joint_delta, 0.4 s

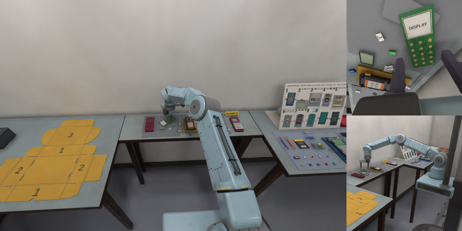R joints -3 70 30 53 -53 76 -117, 726 168 858, -1 -1 -100, 82 57 -1, 56. Torso joints 543. Camera 23 181 1536, 73 -4 -68, -5 -100 0

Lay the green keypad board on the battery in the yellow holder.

R495510503480495508462500
